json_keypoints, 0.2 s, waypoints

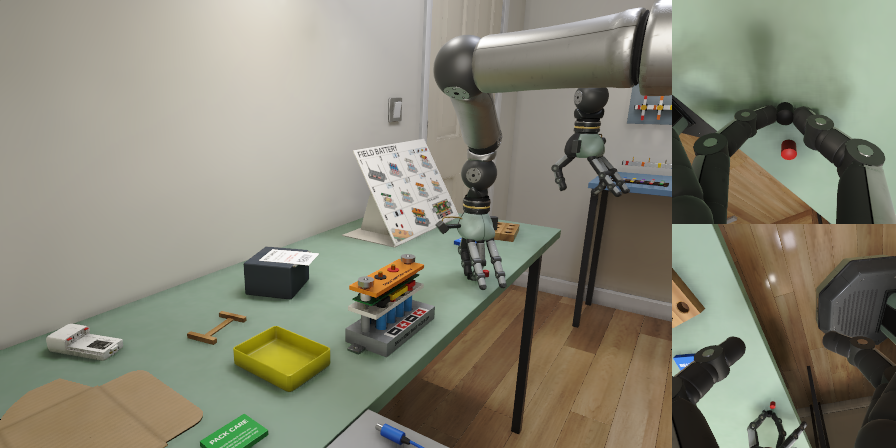R 447 -323 177, 0 -1 -100, -100 1 0, 62, tips 0 -41 138, 23 102 129, 0 39 140, -23 101 131. L 522 36 18, 0 1 -100, 86 -50 0, 10, tips 0 16 145, 23 -99 132, 0 -12 147, -23 -100 132. Base. Camera -48 949 428, 73 -63 -27, -66 -75 -1
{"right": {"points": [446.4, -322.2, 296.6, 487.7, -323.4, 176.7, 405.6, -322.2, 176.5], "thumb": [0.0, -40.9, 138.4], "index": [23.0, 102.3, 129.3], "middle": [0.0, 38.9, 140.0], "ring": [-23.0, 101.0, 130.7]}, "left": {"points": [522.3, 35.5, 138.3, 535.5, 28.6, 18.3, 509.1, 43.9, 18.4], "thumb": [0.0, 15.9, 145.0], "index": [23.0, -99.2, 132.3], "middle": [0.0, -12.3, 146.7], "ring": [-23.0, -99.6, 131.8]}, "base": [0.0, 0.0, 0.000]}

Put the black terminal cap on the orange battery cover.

{"right": {"points": [446.3, -322.0, 296.6, 487.8, -323.5, 176.7, 405.4, -322.3, 176.5], "thumb": [0.0, -41.2, 138.4], "index": [23.0, 102.2, 129.3], "middle": [0.0, 39.5, 140.4], "ring": [-23.0, 103.3, 128.4]}, "left": {"points": [522.2, 36.3, 148.1, 530.9, 32.0, 28.0, 513.6, 42.0, 28.1], "thumb": [0.0, 5.5, 140.6], "index": [23.0, -91.7, 138.2], "middle": [0.0, 3.8, 139.3], "ring": [-23.0, -93.8, 136.7]}, "base": [0.1, 0.1, 0.000]}
